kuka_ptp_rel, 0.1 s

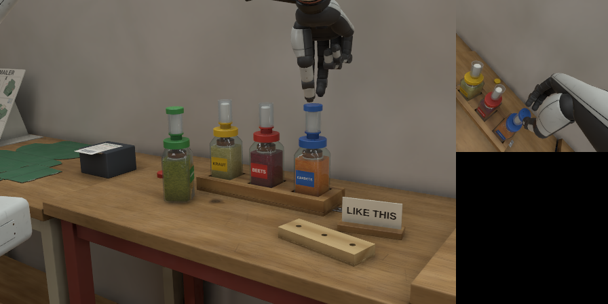R joints 62 35 67 22 68 -92, 526 -562 254, 9 -1 -100, 99 -9 9, 27, tips 21 42 176, 34 90 178, 9 91 178, -14 57 93, -30 55 84. Torso joints 517. Base. Camera -568 -695 393, 93 27 -24, 27 -96 -3

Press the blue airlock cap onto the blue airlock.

PTP_REL {A1 0.00, A2 0.06, A3 0.28, A4 0.25, A5 -0.31, A6 -0.17}
GRIP(16.3)
